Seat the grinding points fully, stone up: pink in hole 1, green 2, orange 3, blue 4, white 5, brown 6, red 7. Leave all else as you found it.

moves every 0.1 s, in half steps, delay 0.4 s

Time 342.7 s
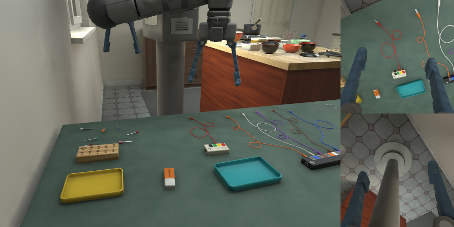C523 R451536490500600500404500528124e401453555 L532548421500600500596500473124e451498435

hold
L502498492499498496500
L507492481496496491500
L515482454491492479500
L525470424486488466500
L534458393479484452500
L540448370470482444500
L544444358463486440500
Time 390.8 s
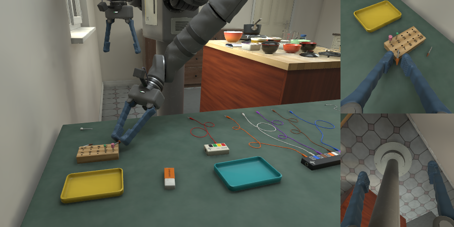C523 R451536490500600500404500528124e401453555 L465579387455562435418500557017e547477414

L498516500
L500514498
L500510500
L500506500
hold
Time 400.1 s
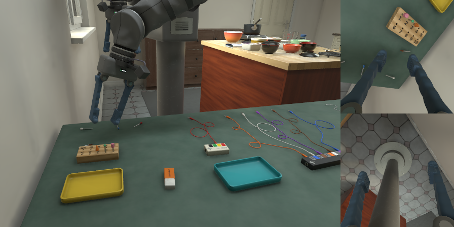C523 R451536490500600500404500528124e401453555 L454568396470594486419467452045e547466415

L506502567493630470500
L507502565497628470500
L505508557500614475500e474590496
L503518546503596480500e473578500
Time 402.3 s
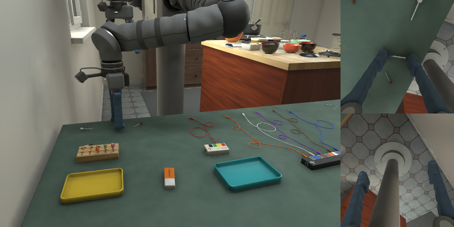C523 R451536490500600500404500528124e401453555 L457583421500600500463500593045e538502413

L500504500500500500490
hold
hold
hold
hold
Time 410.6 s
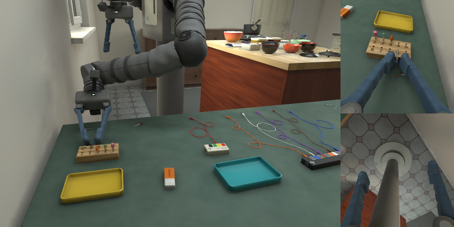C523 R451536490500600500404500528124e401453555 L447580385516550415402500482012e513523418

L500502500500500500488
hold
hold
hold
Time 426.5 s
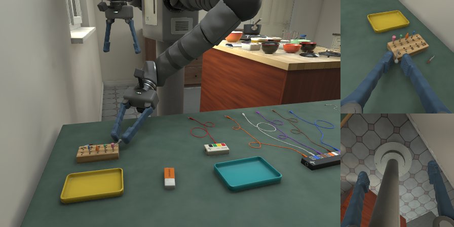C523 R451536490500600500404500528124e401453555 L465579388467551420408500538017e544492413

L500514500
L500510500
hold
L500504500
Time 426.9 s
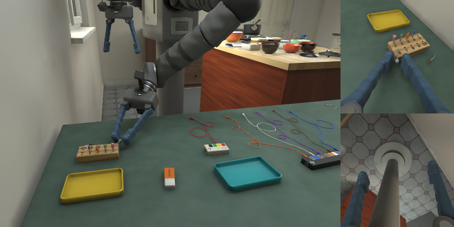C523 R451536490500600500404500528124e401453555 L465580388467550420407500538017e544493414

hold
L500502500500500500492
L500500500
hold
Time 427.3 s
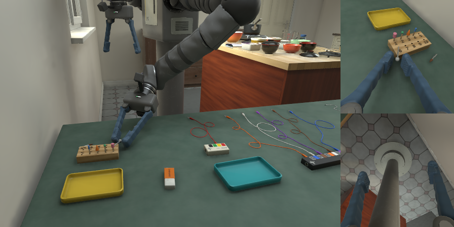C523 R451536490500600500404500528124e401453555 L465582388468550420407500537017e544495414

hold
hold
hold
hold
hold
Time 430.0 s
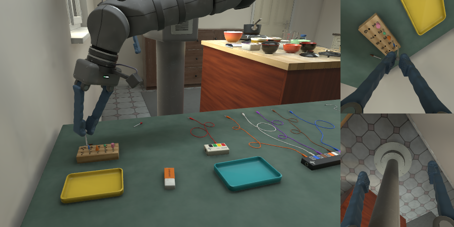C523 R451536490500600500404500528124e401453555 L446567374469595491455477414008e543484412

L498522500
hold
hold
hold
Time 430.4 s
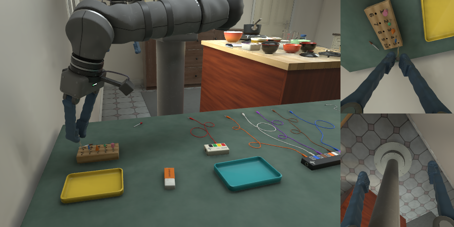C523 R451536490500600500404500528124e401453555 L442569373471595507474499404008e533497411

hold
L500506500
L500510502
L498510501
L498508501
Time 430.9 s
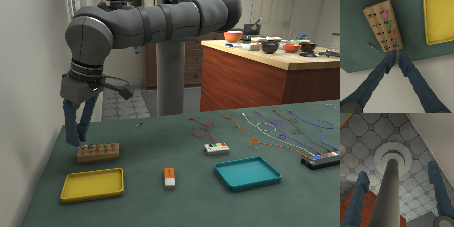C523 R451536490500600500404500528124e401453555 L442572373471595507475500403008e532498411

hold
L498504501
hold
L498502501501498502500
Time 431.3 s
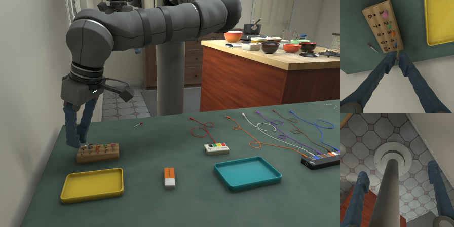C523 R451536490500600500404500528124e401453555 L442573373471595507475500403008e532499411

L500502500505500512500
L504500499507500524500
L507500498507500530500
L509500496507500530500
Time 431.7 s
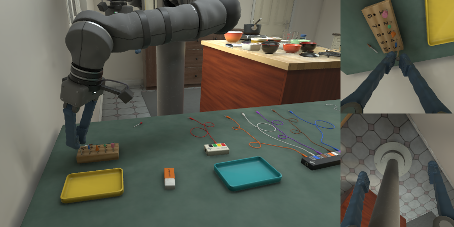C523 R451536490500600500404500528124e401453555 L441574373471595507475500403008e531499411

L505500497505500522500
L503500497
hold
hold
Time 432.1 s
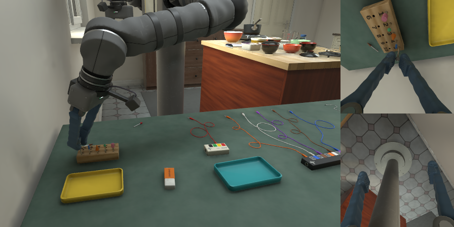C523 R451536490500600500404500528124e401453555 L442574373459591511475500403009e536497412

hold
L502502500501500502500
L502504499501500504500
L502510499
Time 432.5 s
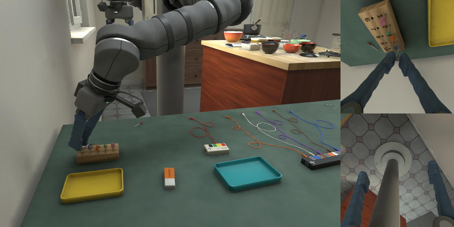C523 R451536490500600500404500528124e401453555 L443574373453587512475500403008e539494412

L500514500
L500516502
L500514502
hold
L500506500500500500505
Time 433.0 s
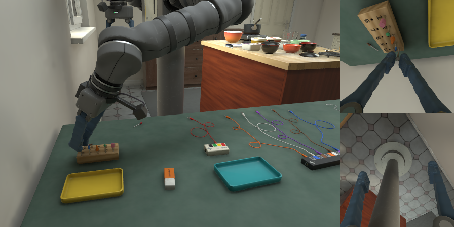C523 R451536490500600500404500528124e401453555 L443575373451586512475500403008e539494412

hold
hold
hold
hold
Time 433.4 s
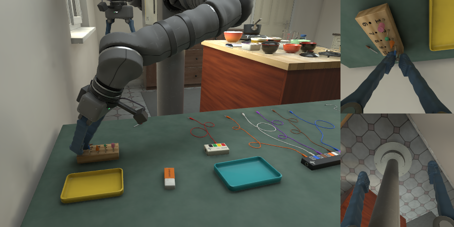C523 R451536490500600500404500528124e401453555 L443577373451586513475500403008e539495412

hold
hold
hold
L500486500
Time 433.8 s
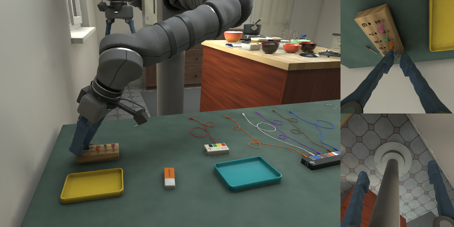C523 R451536490500600500404500528124e401453555 L443577373451586512475500403013e539495412

L500474500
L499464506495506497500
L498468516488518491532
L494478532478538480500
L493490546469556468500
L490498557463572458500
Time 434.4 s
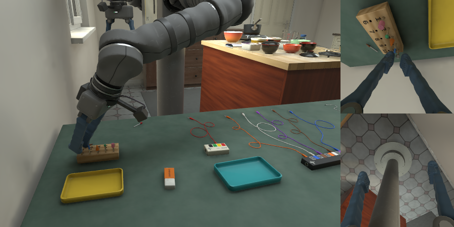C523 R451536490500600500404500528124e401453555 L443575373451586512475500403013e539494412

L492500560462582454500
L493502556468582453500
L492508550475576457500
L493524537484556465500
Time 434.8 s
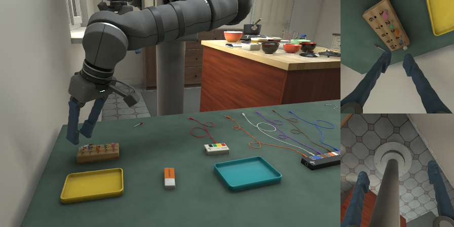C523 R451536490500600500404500528124e401453555 L442571377461592511458493409026e538494412

L496542526489536477500
L499546514495518486500
L499542506
L500526502
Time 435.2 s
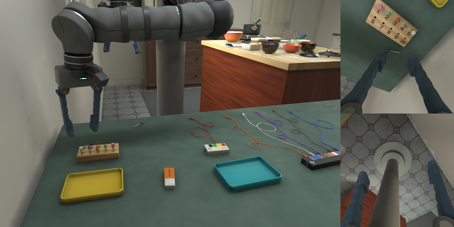C523 R451536490500600500404500528124e401453555 L441572388492600503418495443045e527502411

L500514500
hold
hold
hold
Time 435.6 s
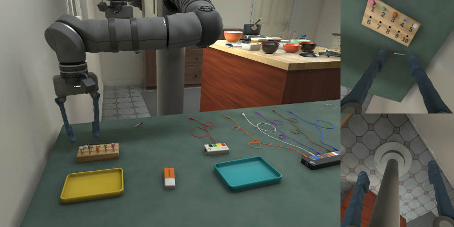C523 R451536490500600500404500528124e401453555 L440579390500600500412500453045e521508412

L500508500
L500514500
L500522500
L500522500
L500520498
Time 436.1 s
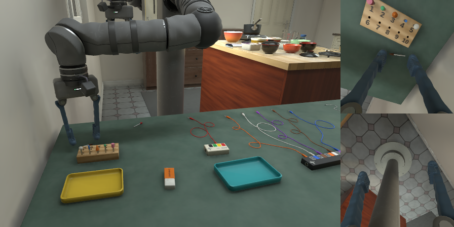C523 R451536490500600500404500528124e401453555 L440580390500600500412500453045e521509412

L500516500
L500510500
hold
hold
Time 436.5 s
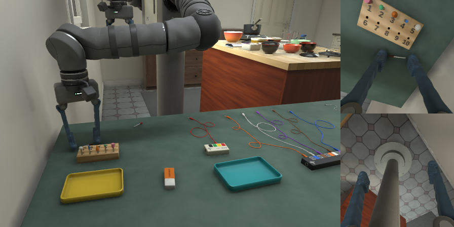C523 R451536490500600500404500528124e401453555 L440583390500600500412500453045e520510413

L500504500500500500490
hold
hold
hold
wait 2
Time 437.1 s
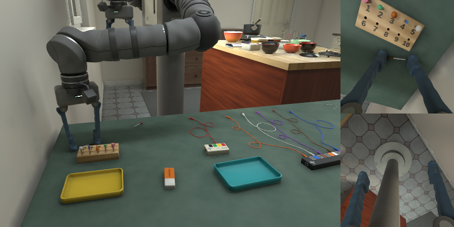C523 R451536490500600500404500528124e401453555 L440585390500600500412500453045e520511413

L500502500500500500497
L500502500500500500496
L500502500500500500509
hold
hold
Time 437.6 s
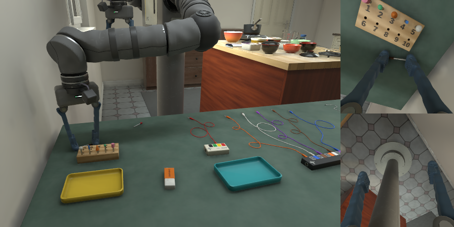C523 R451536490500600500404500528124e401453555 L440585390500600500412500453036e520511413

hold
hold
hold
L500490500
L502474500
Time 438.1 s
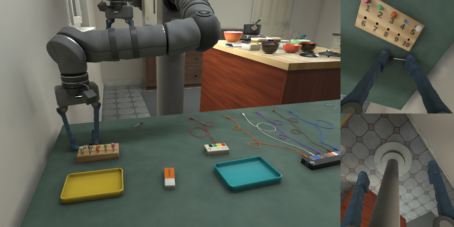C523 R451536490500600500404500528124e401453555 L440585390500600500412500453036e520511413

L508456500500494500500
L523446497500486500500
L556458491498468501500
L588474486497448503500
L607490484497436505500
L607496484497436505500
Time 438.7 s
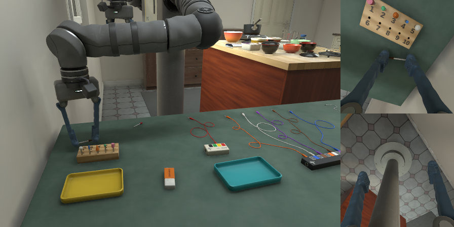C523 R451536490500600500404500528124e401453555 L441581390500600500412500453036e521509412

L583500489499450506500
L553504492499468504500
L526504496
hold
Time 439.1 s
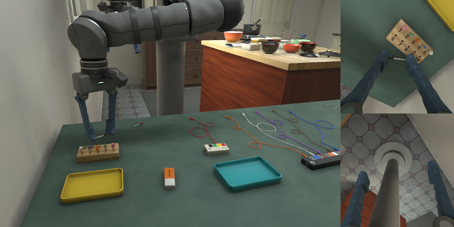C523 R451536490500600500404500528124e401453555 L455576388498600497430497429036e533498411

hold
hold
L500500500
hold
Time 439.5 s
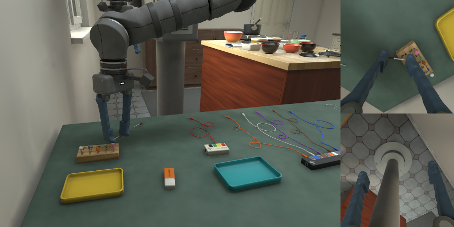C523 R451536490500600500404500528124e401453555 L464576387497600496444495417036e542486412

L500504500
L500510500
L500516500
L500516500
L500514500
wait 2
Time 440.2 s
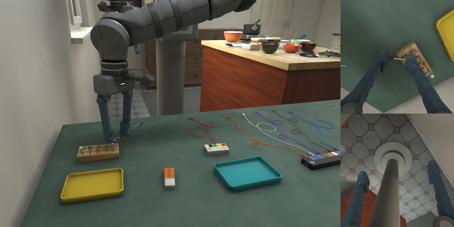C523 R451536490500600500404500528124e401453555 L464577387497600496444495417036e542486412

hold
L500502502500500500510
L500500502500500500509
hold
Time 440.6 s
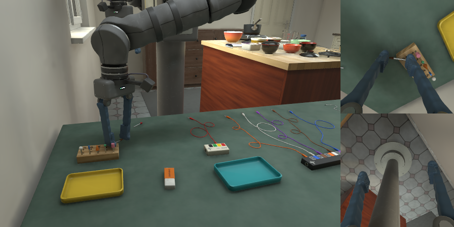C523 R451536490500600500404500528124e401453555 L464579387497600496445495417036e542487412

L500500500
hold
hold
hold
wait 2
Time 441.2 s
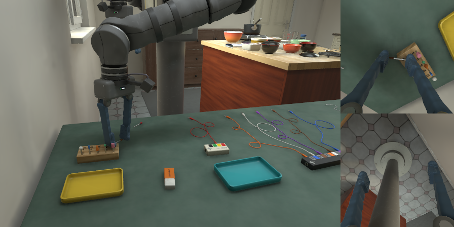C523 R451536490500600500404500528124e401453555 L464579387497600496445495417036e542487412

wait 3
L500486500
L500474500500502500500
L500468500493512502500
L500474500486526507469
L502484500471548509500
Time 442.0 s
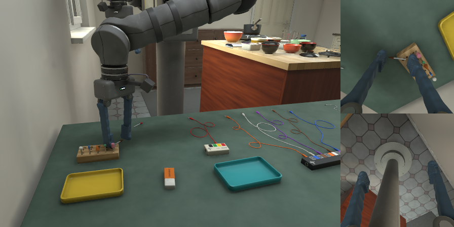C523 R451536490500600500404500528124e401453555 L464580387497600496445495417045e542487412

L502492500456566512500
L502496500444580511500
L501496502437588507500e531436518
L501498504432590502500e525456514
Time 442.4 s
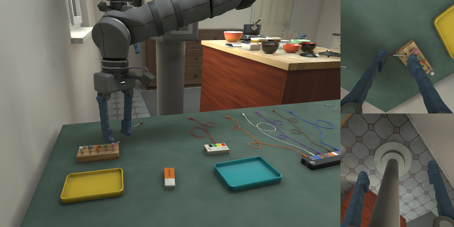C523 R451536490500600500404500528124e401453555 L464576387496600494442493419045e543483412

L499498506427588497500
L499498506422582490500
L499496506417578484500
L497494505416570480500
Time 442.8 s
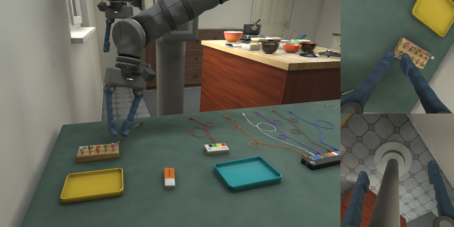C523 R451536490500600500404500528124e401453555 L465574386482593469415469458014e548472415

L495494505417562478500
L495504505430546481500
L497512503446532485500
L498522501467518492500
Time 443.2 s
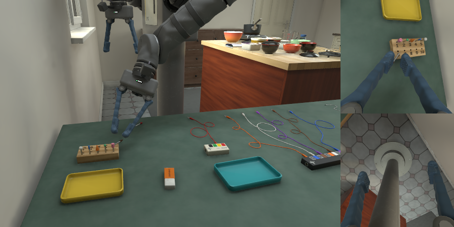C523 R451536490500600500404500528124e401453555 L465575387465576445406469517014e550470416

L500528502
L498522500
hold
L500506500
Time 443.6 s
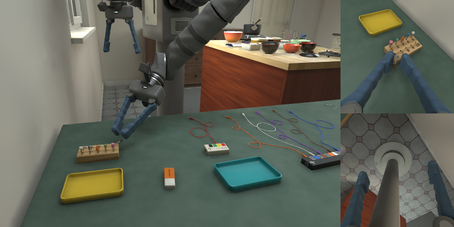C523 R451536490500600500404500528124e401453555 L465575388453554430415495553014e548478414

hold
hold
hold
L500506498
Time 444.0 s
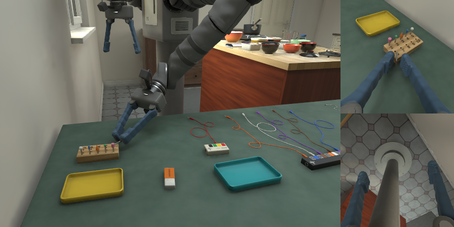C523 R451536490500600500404500528124e401453555 L465579388451550428417500556014e547483414

L500512498500498500500
L500516498
L500516500
hold
L500506500
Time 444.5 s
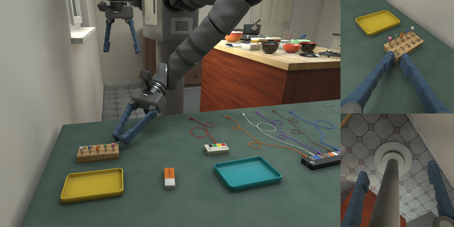C523 R451536490500600500404500528124e401453555 L465579388451550428417500556014e547484414

L500502500
hold
L500500500500500500494
hold
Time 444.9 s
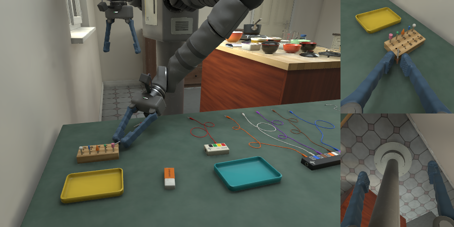C523 R451536490500600500404500528124e401453555 L465582388452550428417500555014e547486414

hold
hold
L500500500500500500497
hold
